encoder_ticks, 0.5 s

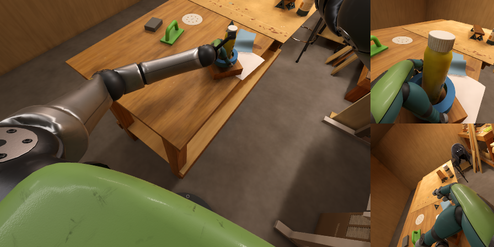R joints 77 20 -53 126 22 -93 136, 518 45 459, 52 81 -27, 85 -53 2, 96, tips 15 -12 123, 21 106 124, 4 106 125, -13 107 122, -28 104 102. L joints 54 30 -63 78 10 -47 113, 755 143 75, 51 -50 -70, -77 -62 -12, 96, tips 15 7 123, 23 -124 115, 5 -112 125, -13 -107 121, -39 -126 82. Camera 109 30 566, 44 22 -87, 45 -89 0
2926,2274,1449,3482,2301,992,3595,96,15,-12,123,21,106,124,4,106,125,-13,107,122,-28,104,102,2662,2392,1335,2940,2165,1511,3332,96,15,7,123,23,-124,115,5,-112,125,-13,-107,121,-39,-126,82

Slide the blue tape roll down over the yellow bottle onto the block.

2925,2275,1449,3481,2301,993,3595,96,15,-12,123,21,106,124,4,106,125,-13,107,122,-28,104,102,2643,2382,1338,2917,2140,1531,3342,95,14,-1,124,23,-125,114,5,-106,126,-12,-104,122,-39,-126,82
